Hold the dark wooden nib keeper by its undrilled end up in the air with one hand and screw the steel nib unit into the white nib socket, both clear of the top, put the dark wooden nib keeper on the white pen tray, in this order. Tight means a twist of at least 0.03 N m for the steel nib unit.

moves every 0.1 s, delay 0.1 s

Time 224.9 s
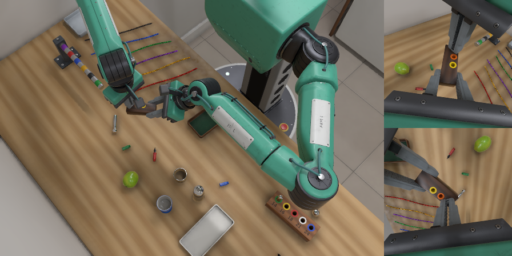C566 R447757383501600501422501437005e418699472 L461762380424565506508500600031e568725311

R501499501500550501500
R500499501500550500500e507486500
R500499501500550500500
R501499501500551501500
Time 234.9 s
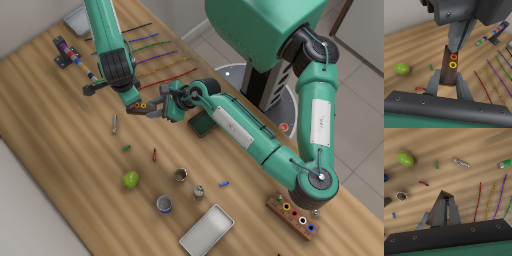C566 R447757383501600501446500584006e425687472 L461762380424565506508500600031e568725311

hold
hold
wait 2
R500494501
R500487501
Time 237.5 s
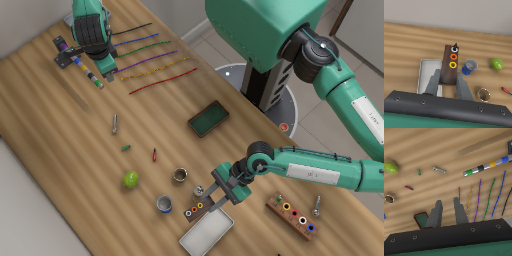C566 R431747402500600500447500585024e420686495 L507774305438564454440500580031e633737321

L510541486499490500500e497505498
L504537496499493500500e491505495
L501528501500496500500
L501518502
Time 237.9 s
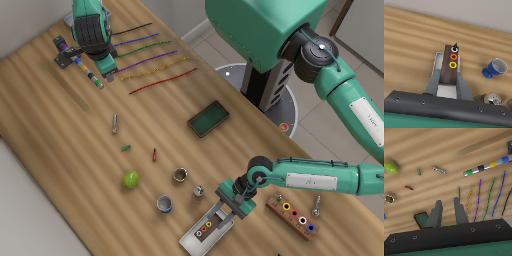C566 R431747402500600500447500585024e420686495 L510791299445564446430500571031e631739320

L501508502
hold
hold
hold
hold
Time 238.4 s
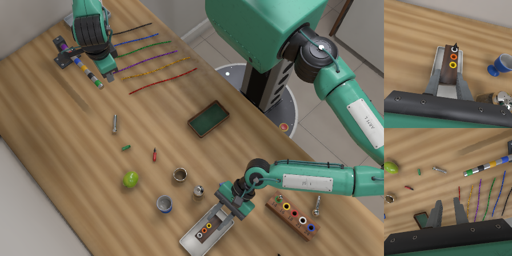C566 R431747402500600500447500585024e420686495 L510794299445564446430499571031e631740319

R499500502 L499498501
L499498502
L500498502
R500499502
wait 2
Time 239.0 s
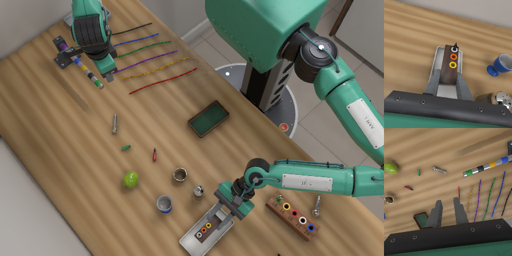C566 R431747403500600500447500585024e420686495 L510794299445564446430499571031e631740319

L500504501
L499511501
L499518501
L499522500
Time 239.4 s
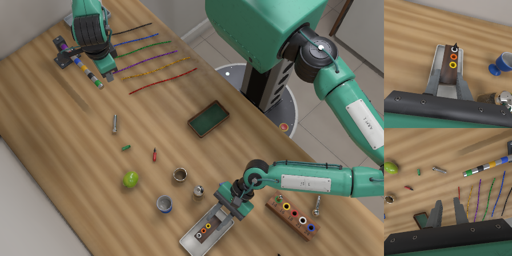C566 R431747403500600500447500585024e420686495 L510799299445564446430500571031e630741319

L499520501
L500516501
L500510501
L500506502
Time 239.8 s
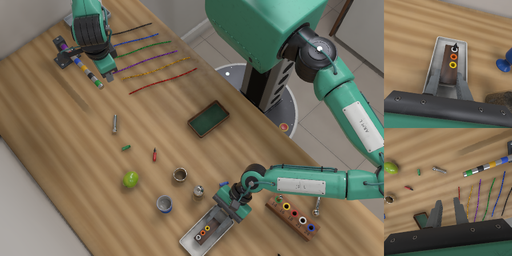C566 R431747403500600500447500585024e420686495 L509806299445564446430499571031e628743318

hold
L501501502
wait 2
L501500501
L501499501500500500514
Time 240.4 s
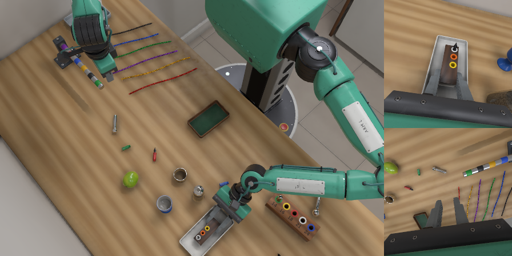C566 R431747403500600500447500585024e420686495 L509807299445564446430500571031e628743318

hold
hold
hold
L500497502
L502490504
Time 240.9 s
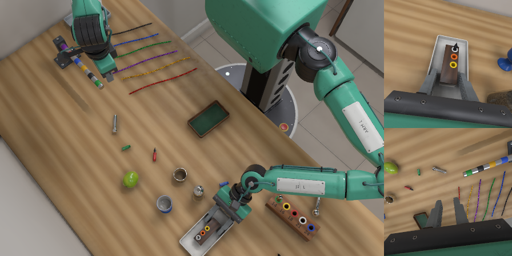C566 R431747403500600500447500585024e420686495 L510807299445564446430500571045e628743318

L505481506
L507469507
L506460507
L505456506
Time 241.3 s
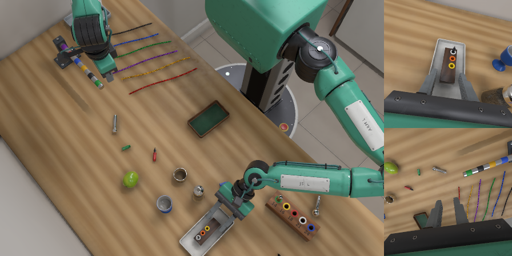C566 R431747403500600500447500585024e420686495 L511799301445564446430500571045e631741320

L504456505
L503460504
L502466503
L501474503
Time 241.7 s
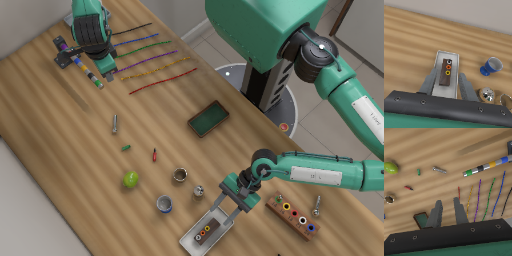C566 R431747403500600500447500585024e420686495 L513780302445564446430500571045e636738322

L501483502
L501492501
hold
L500498501
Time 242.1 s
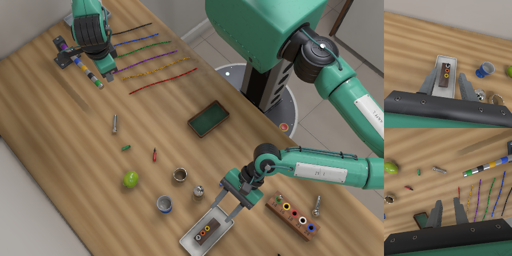C566 R431747403500600500447500585024e420686495 L514774303445564446430500571045e636737322

hold
hold
hold
hold
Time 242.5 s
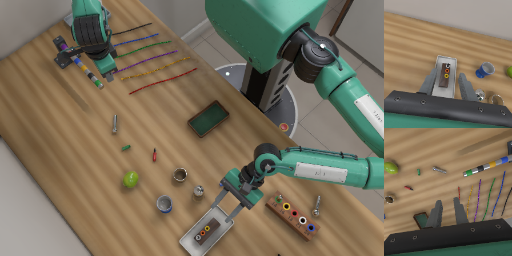C566 R431747403500600500447500585024e420686495 L514774303445564446430500571045e636737322

hold
hold
hold
hold
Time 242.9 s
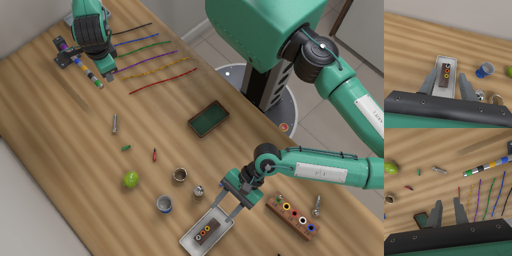C566 R431747403500600500447500585024e420686495 L514774303445564446430500571045e636737322

done
